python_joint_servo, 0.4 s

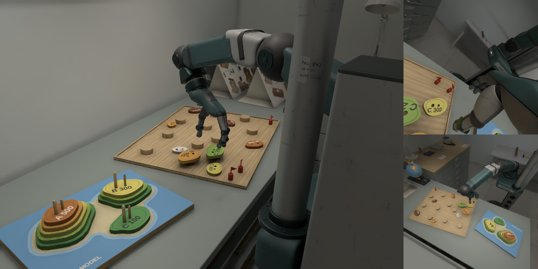R joints -72 67 40 112 170, 242 529 130, -11 0 -99, -18 -98 2, 76, tips 15 1 125, 22 93 125, 4 92 125. Torso joints 598. Base. Camera -511 21 541, 74 53 -40, 59 -80 3
arm.servo_j([-1.256, 1.162, 0.700, 1.949, 2.969])
arm.gripper.move(0.076)
arm.move_thumb(0.015, 0.001, 0.125)
arm.move_index(0.022, 0.093, 0.125)
arm.move_middle(0.004, 0.092, 0.125)
torso.move(0.598)
base.move(0.000, 0.000, 0.000)

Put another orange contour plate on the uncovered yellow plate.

arm.servo_j([-1.258, 1.160, 0.705, 1.947, 2.972])
arm.move_middle(0.004, 0.093, 0.125)
base.move(0.113, 0.010, 0.181)
